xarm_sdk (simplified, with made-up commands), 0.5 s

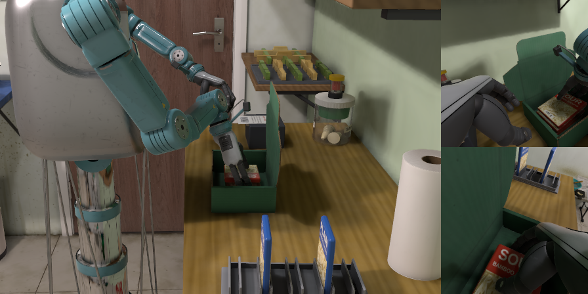R 416 -25 67, 49 23 -84, -17 -92 -35, 57, tips 15 11 125, 21 84 125, 4 82 125. L 378 221 183, 0 -57 -82, -93 30 -21, 44, tips 15 -17 125, 21 -76 125, 4 -76 125. Base. Camera 62 -1384 702, 19 91 -37, 98 -20 1
right.set_servo_cartesian([415.6, -24.6, 67.3, -157.2, -24.4, -20.4])
right.set_gripper_position(504)
right.move_thumb(15.0, 11.2, 124.5)
right.move_index(21.1, 83.8, 125.5)
right.move_middle(3.8, 82.4, 125.1)
left.set_servo_cartesian([378.5, 221.1, 182.6, -165.8, -31.7, -115.4])
left.set_gripper_position(388)
left.move_thumb(15.1, -17.1, 124.5)
left.move_index(21.0, -75.8, 125.5)
left.move_middle(4.2, -76.1, 125.2)
base.move(0.0, 0.0, 0.0)

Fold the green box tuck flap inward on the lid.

right.set_servo_cartesian([414.1, -32.6, 64.0, -164.2, -25.3, -17.6])
right.set_gripper_position(494)
right.move_thumb(15.2, 11.0, 124.7)
right.move_index(21.2, 82.5, 125.6)
right.move_middle(3.8, 82.3, 125.0)
left.set_servo_cartesian([378.6, 221.0, 182.4, -165.8, -31.7, -115.4])
left.move_thumb(15.5, -17.3, 124.2)
left.move_index(21.0, -76.0, 125.5)
left.move_middle(4.2, -76.1, 125.4)
